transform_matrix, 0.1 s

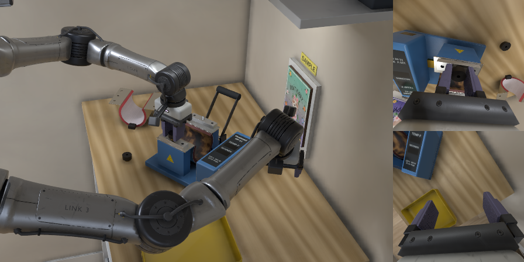R 715 -56 235, 20 44 -88, 91 -41 0, 94. L 536 255 151, 0 0 -100, -61 79 0, 28. Camera 275 -979 1003, 21 80 -56, 97 -25 2
right matrix: 0.362 0.912 0.195 0.715 0.799 -0.411 0.439 -0.056 0.480 -0.002 -0.877 0.235; gripper: 0.094
left matrix: -0.795 -0.607 0.002 0.536 -0.607 0.795 0.001 0.255 -0.003 0.000 -1.000 0.151; gripper: 0.028

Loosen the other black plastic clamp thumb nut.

right matrix: 0.361 0.912 0.196 0.715 0.799 -0.411 0.439 -0.056 0.480 -0.002 -0.877 0.235
left matrix: -0.401 -0.916 0.001 0.536 -0.916 0.401 0.002 0.255 -0.003 0.000 -1.000 0.152; gripper: 0.000
